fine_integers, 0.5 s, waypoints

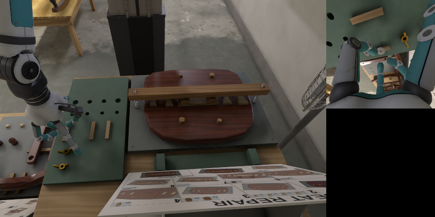R 599 -223 891, 0 0 -100, 35 -94 0, 32, tips 0 -24 133, 113 -36 129, 14 19 132, -14 19 132, -111 -36 131. Base. Camera 958 70 1435, -61 4 -79, 6 100 1
59875,-22346,89150,30900,5660,21,3183,0,-2371,13284,11258,-3648,12902,1428,1947,13233,-1441,1905,13236,-11057,-3568,13136,0,0,0

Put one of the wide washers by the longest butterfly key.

59791,-22302,86315,31220,3580,-34,3222,0,-2413,13279,11202,-3657,12971,1403,2001,13247,-1477,1917,13246,-11309,-3677,12876,0,0,2
